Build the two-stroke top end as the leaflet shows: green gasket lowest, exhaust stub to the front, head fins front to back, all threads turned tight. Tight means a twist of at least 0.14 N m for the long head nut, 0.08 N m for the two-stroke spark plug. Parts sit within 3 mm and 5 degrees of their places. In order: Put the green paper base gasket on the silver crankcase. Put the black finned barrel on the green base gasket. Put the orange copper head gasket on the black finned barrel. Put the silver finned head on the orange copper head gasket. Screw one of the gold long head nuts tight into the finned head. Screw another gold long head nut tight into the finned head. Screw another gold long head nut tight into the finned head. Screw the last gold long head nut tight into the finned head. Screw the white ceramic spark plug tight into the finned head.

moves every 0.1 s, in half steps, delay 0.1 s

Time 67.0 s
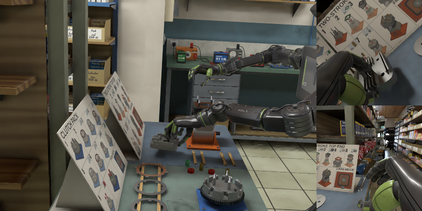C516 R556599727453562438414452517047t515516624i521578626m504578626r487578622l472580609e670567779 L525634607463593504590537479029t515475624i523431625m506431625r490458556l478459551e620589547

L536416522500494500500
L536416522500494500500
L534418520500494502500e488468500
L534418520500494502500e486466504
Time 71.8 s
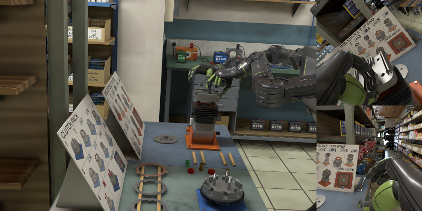C516 R557599727453562438414452517047t515516624i521578626m504578626r487578622l472580609e669567779 L567594648465594499594535500029t514475624i524431625m506431625r490457556l478458550e603574573

L500496500
L500496498
L502498496
L504498496
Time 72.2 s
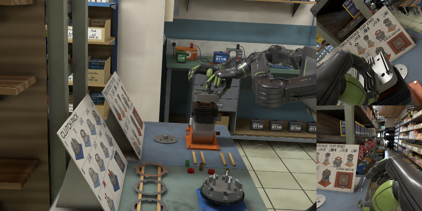C516 R557599727453562438414452517047t515516624i521578626m504578626r487578622l472580609e669567779 L567594648465594499594535500029t514475624i524431625m506431625r490457556l478458550e603574573

L504500498
L504504498
L504506498t505469489
L504506498
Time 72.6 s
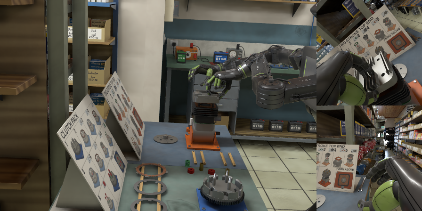C516 R557599727453562438414452517047t515516624i521578626m504578626r487578622l472580609e669567779 L567596648465594499594535500029t514476624i524431625m506431625r490457556l478458550e603575573

L504504498
L504506498
L502506498
L502506498
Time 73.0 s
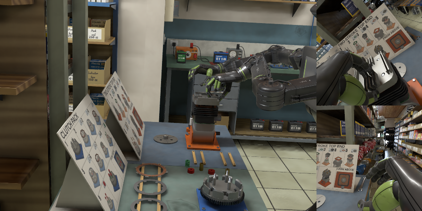C516 R557599727453562438414452517047t515516624i521578626m504578626r487578622l472580609e669567779 L567598648465594499594535500029t515476624i524431625m506431625r490457556l478458550e604576573

L504504498
L504506498
L502506498
L502506498
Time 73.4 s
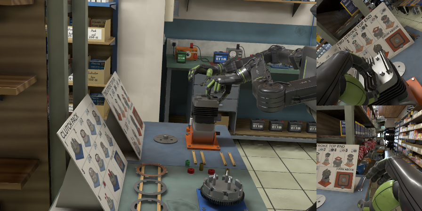C516 R557599727453562438414452517047t515516624i521578626m504578626r487578622l472580609e669567779 L567601648465594499594535500029t515476624i524431625m506431625r490457556l478458550e604577572

L504502498
Lt503471489i499516495m499516493
L502494498
hold
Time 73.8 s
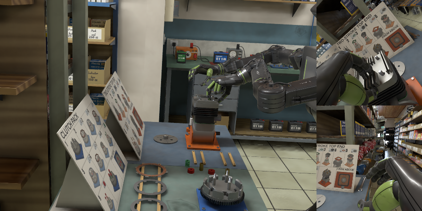C516 R557599727453562438414452517047t515516624i521578626m504578626r487578622l472580609e669567779 L567601648464593499593536500021t516470623i524433625m506435624r490457555l478458550e604578572

hold
L502496498
hold
Li497518494m500514494
L502500498t501485496i498510498m500507498
Lt500499500i500501500m500500499
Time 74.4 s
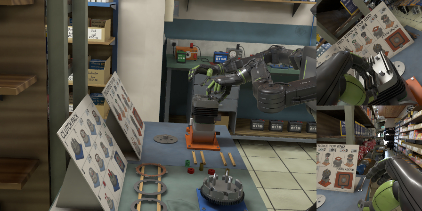C516 R557599727453562438414452517047t515516624i521578626m504578626r487578622l472580609e669567779 L567601648465594499594535501023t515472623i525432626m505435624r490457555l478458550e604578572

Lt500501500i500499500m500498500
Lt500503500i500497499m500495500
Lt500510500i500492499m500488501r500501502l500501501
Lt500511500i499492499m501485501r500504504l501502505
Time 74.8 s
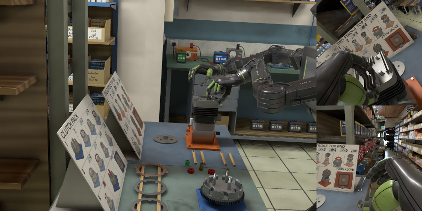C516 R557599727453562438414452517047t515516624i521578626m504578626r487578622l472580609e669567779 L567601648465594499594535501030t515476624i525427626m505434624r490457556l478458550e604578572

L500496498t500508500i499495500m501483502r500501505l500501504
Lt500502500i499500500m502482502r500501503l501502504
Li500502500m502481502r500499504l500501504
Lm502479503r500500504l500501504
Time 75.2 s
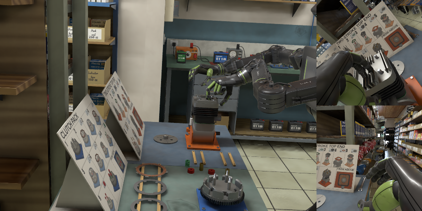C516 R557599727452562438414452517047t515516624i521578626m504578626r487578622l472580609e669567779 L568602648465594499594535500044t515485624i524421625m505431623r490459561l479461556e604579573

Lm503478503l500500503
Lm503476503r500500502
Lm503475503
Lm504473503r500501501
L492490496m504472503r500501501
Lm504471503
L492480498m504469503
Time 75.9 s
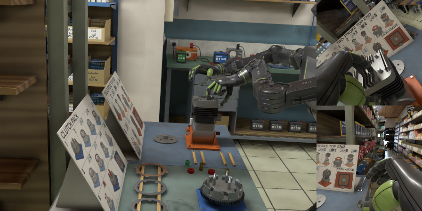C516 R557599727452562438414452517047t515516624i521578626m504578626r487578622l472580609e669567779 L568602648465594499594535501044t515484624i524422625m506429623r490459565l479461559e604579573

L492464498m505468503
L486450498m504467501
L474444500m504467501
L464438500i499502500m502475500
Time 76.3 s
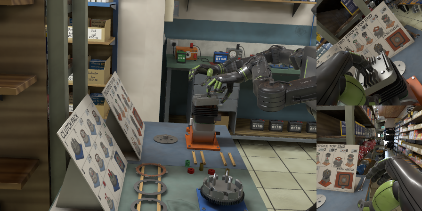C516 R557599726452562438414452517047t515516624i521578626m504578626r487578622l472580609e669567779 L568599648466594498594534500045t515484624i524421625m507427625r490460566l479461559e604577573

L472456498i500501500m497516500
L482468496m496525500
L496484496m497520499
Lm499509499
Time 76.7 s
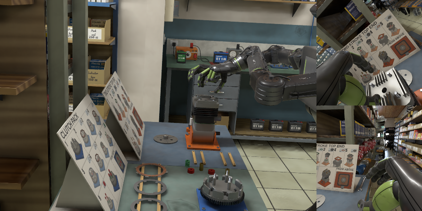C516 R556599727453562438414452517047t515516624i521578626m504578626r487578622l472580609e669567779 L560588648465594499594535500051t515484624i524423625m507413626r490460566l479461559e603571574

L502498498
hold
Lt500500501i499498501m500501500
Lt500506502i498491502m499511495
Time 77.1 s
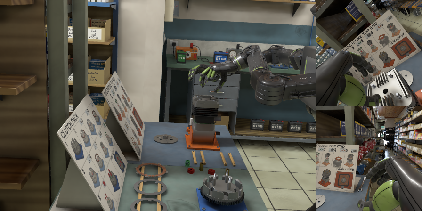C516 R557599727453562438414452517047t515516624i521578626m504578626r487578622l472580609e669567779 L560587648464593499593536500046t515484624i524423625m506422625r490460566l479461559e603571574

Lt500516501i495481501m499526480
Lt500523499i494477498m500531460
Lt501521497i494482496m501519462
Li496491497m501506474
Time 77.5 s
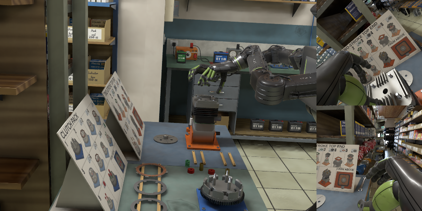C516 R557599727453562438414452517047t515516624i521578626m504578626r487578622l472580609e669567779 L561587648464593499593536500058t515500626i519403626m505450602r490460566l479461559e603571574

Lt500505499
Lm500501495
hold
hold
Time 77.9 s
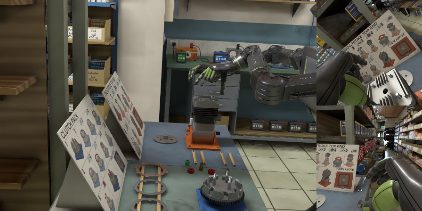C516 R557599727453562438414452517047t515516624i521578626m504578626r487578622l472580609e669567779 L560588648464593499593536500072t515513623i515394624m506456576r490460566l479461559e603571574

L506498470502492498500t500495502i500506502m500500499e504496482
L510498442502484494500t500486502i500518502e508496468
L512496418502478492500t500487501e512496458
L514498404502474490500t500490500i500511500e518488444
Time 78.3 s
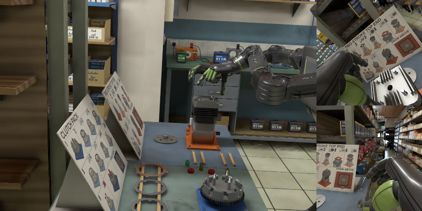C516 R557599727453562438414452517047t515516624i521578626m504578626r487578622l472580609e669567779 L561588642466594498594534506061t515506625i515403626m506457574r490460566l479461559e604571570

L516498398502470490500t500492499i500510499e522464434
L516502400502470490500t500490500i500511500e526446432
L514512402502470488500t500489500i500512500e532446434
L514524404504468488500t500489500i500511500e536454440
